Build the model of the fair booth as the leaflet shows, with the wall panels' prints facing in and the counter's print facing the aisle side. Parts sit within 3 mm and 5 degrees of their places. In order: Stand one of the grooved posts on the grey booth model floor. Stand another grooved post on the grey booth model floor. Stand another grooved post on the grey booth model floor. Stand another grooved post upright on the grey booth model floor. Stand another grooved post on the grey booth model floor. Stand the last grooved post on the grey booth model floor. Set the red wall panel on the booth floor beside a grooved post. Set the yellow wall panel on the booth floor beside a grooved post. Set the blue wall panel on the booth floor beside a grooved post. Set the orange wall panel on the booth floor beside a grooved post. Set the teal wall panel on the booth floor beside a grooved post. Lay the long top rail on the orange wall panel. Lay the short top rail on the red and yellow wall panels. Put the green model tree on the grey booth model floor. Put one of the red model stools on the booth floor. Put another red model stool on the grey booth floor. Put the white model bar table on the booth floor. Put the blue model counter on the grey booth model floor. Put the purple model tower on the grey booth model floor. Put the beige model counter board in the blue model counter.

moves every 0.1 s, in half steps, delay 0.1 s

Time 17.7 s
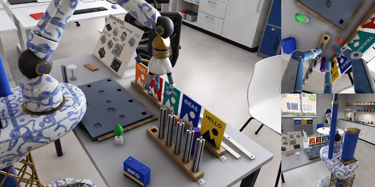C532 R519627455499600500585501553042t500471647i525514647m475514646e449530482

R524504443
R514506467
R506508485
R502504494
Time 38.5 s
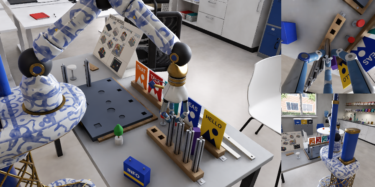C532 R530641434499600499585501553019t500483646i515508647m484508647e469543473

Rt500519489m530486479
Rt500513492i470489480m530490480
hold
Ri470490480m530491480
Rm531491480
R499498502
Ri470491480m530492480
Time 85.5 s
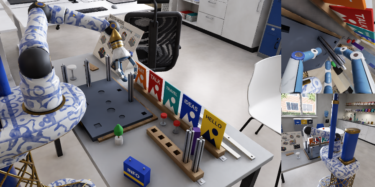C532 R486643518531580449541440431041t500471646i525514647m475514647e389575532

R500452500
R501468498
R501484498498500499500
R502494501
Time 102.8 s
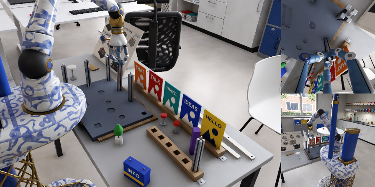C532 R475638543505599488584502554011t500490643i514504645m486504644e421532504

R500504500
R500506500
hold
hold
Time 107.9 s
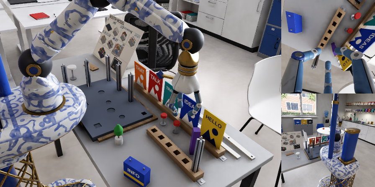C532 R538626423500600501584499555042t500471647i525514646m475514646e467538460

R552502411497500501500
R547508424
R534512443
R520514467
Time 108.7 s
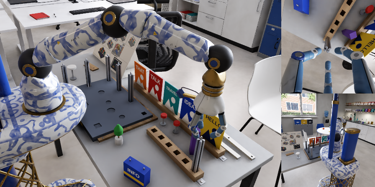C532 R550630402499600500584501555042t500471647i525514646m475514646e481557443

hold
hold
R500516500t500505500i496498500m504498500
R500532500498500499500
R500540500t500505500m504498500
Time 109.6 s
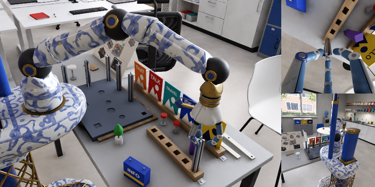C532 R550640402499600499584501555029t500479647i520511646m480512647e482559444

Rt500505500i496498500m504497500
Rt500505500m504497500
R500500500t500501499i499500499m502499499
Rt500509495i488493493m513493493
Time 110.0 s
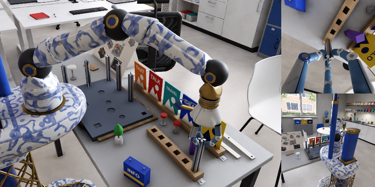C532 R550640402500600499584501555020t500484647i517510647m483509647e482559444

Rt500517490i477487485m523488485
Rt500522487i471484480m529484479
hold
R500496500t500514491i472489482m528488480
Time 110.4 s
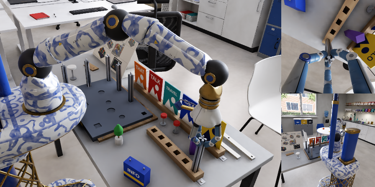C532 R550641402500600499584501555011t500491643i515505644m486506645e482559444

R500480500i472490482
R500462500
R497442503i472491482
R492434514
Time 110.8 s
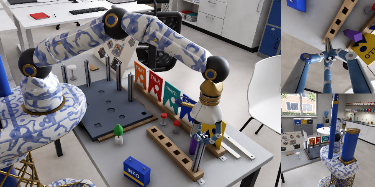C532 R550637403500600499584501555010t500491643i515505644m486506645e482558444

R477452545497500501500t500514492i471491482m529489480
R462476575496500500500e466444572
R455490594496500500500e458442580
R452498595495500502500t500513493i470491481m530489480
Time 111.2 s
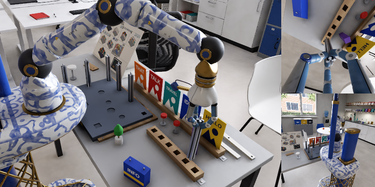C532 R545627411500600497584501555010t500492643i515506644m486506645e476548452

R453502593495500502500
R452502595
R452500595496500500500t500512492i470491481m529490480
R454500591495500502500
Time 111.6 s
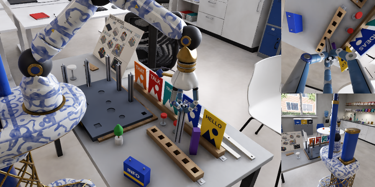C532 R535627432501600494584503554010t500492643i515506645m486506645e465537466

R453502593497500503500e452478549
R453502593497500501500
R453500593496500500500t500511494i470492481m530490480
R453500593495500502500
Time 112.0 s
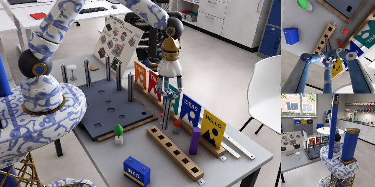C532 R525627452501600491584504554010t500492643i515506645m486506645e453531477

R454500591495500502500
R454500591
R454502591497500501500t500510494m530491479e459496535
R457502588496500500500
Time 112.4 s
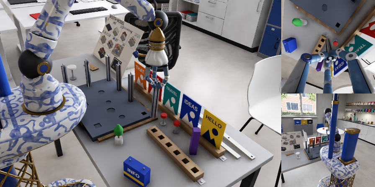C532 R515628473501599487584506554010t500492643i515506645m486506645e442527484

R465506574496500500500
R472508553t500509494i470493480m531491479
R483510530t500509495
R495510513i469493480
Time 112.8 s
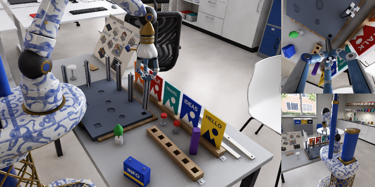C532 R507629489501599484584508554010t500492643i515506645m486506645e435528490

Rt500508495
Rm531492479
hold
Rt500508496
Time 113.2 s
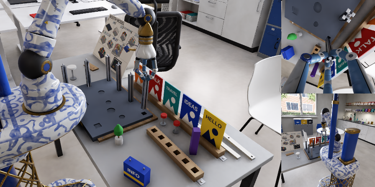C532 R506630491501599484584508554011t500492643i515506645m486506645e436528491

R500500500t500507496i469494480
Rm532492478
hold
hold
R499514497t500506497i468494480
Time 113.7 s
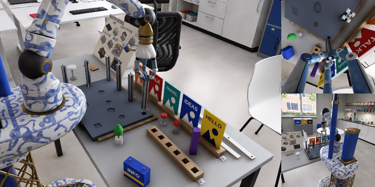C532 R506631491501599484584508554011t500491643i515507645m486506645e436528491

R499528497501500498500
R500526500m532493478
R500518500
R498510499t500506497
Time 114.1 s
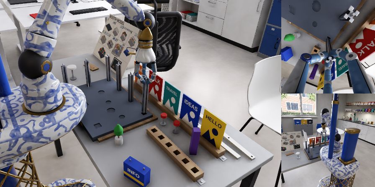C532 R506635491501599484584507554011t500491644i515507645m486506645e437529492

Rt500505497
Ri468495479m533493478
hold
hold
R502500501t500504498
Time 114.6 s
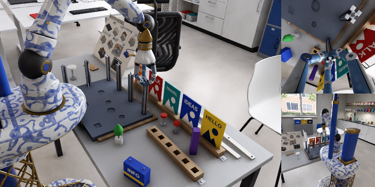C532 R506637490502599485584507554011t500491644i515507645m486506645e437530493

hold
R501500503m533494477
hold
R501500503
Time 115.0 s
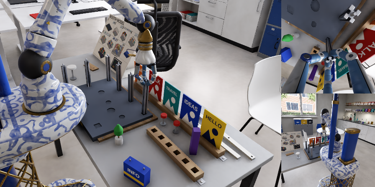C532 R506637491502599485584507554011t500491644i515507645m486507645e438530493

R500500504
R500500504
R500500504
hold
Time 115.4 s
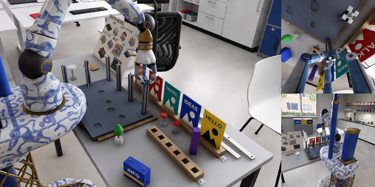C532 R506637492502599484584507554011t500491644i515507645m486507645e438530493

R500502500
R500506500
R500508500
hold
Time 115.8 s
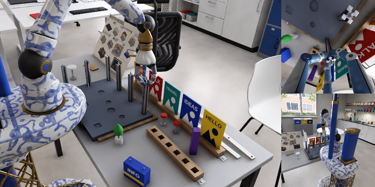C532 R506638492502599484584507554011t500491644i515507645m486507645e438531494

hold
hold
R496500483512500498500i467495479
R493500469521500496500
R492500462524500495500
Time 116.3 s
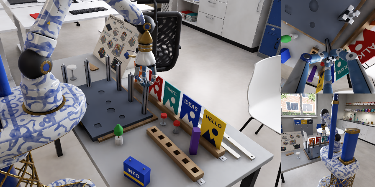C532 R506639491502599487584505554011t500491644i515507645m486507645e438530492

R493500465521500496500
R496498479514500497500
hold
Rt500503499
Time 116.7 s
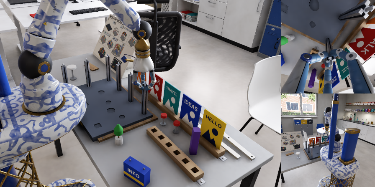C532 R505639484505600503584494554011t500491644i514507645m486507645e439525481

R500500500
hold
R500508500
R500516500
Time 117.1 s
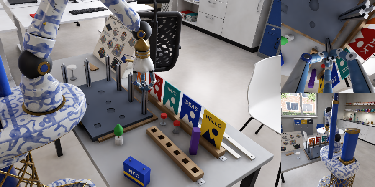C532 R505639484505600503584494554011t500491644i514507645m486507645e439525481

R500512500
R498504499
R498502499
hold
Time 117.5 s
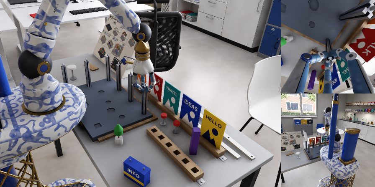C532 R504641484505600503584494554011t500491644i515507645m486507645e440525482

Ri475492484m526491483
Rt500501500i491498496m510498496
R500500500t500499500i500501500m500501500
Rt500499500i501501500m499501500
R500498500t500498500i501501500m499501500
R500486500t500497500i501502500m499501500
R501468503t500492500i504504500m496504500
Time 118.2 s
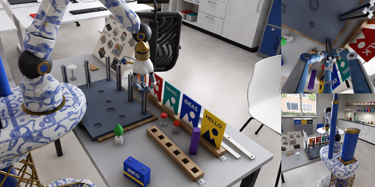C532 R504641484505600503584494554015t500489644i517507645m484507645e440525482

R503444508499500502500t500490501i506505500m494505500
R508432518t500491502i505504501m495505501
R521456548i502502501m498502501
R535488577498500504500t500497501i499500501m501500501e520528551
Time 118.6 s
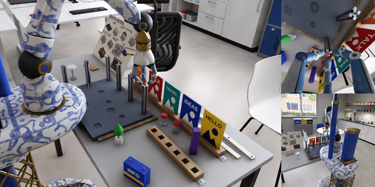C532 R505630486505600503584495554030t500480645i522512645m479511646e435522479

R541510590496500505500
R541520590497500503500m501500500
R538524585499500502500
R537524582501500503500
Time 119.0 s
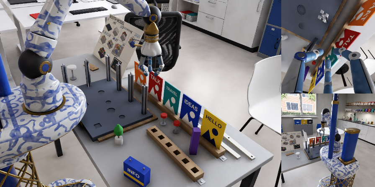C532 R514630504502600500584499554032t500477646i521512646m479512647e441531491

R531524567501500503500
R521522548
R513516527500500500500
R504512510
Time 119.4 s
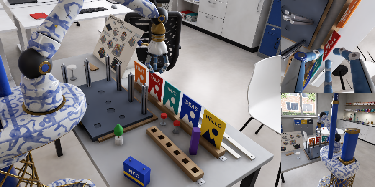C532 R520635519500600499584501554031t500477646i521512646m479512646e448541500

R501506503
hold
hold
hold
hold
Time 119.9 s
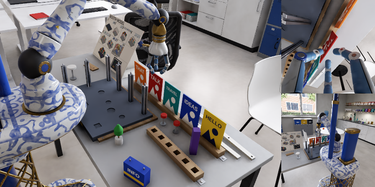C532 R521637520500600499584501554031t500477646i521512646m479512646e449542501

R500514500t500505500i496498500m504498500
R501528498
R501536498501500498500i496498500m504498500
R500534500t500505500i496498500m504497500
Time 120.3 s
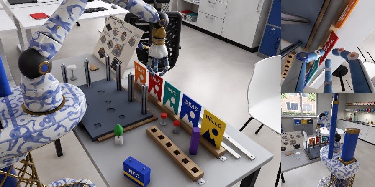C532 R521641520500600499584501554024t500481646i518510646m482510647e450543501

R500526500i496498500m504497500
R500516500t500505500i496498500m504497500
Rt500505500i496498500m504498500
Rt500505500i496498500m505498500
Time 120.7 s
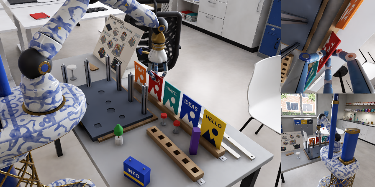C532 R521646520501600499584500554014t500486646i514508646m486507647e451545502

Rt500505500i496498500m505498500
Rt500501500i496498500m505497500
Rt500499500i496497500m500499500
Ri495497499
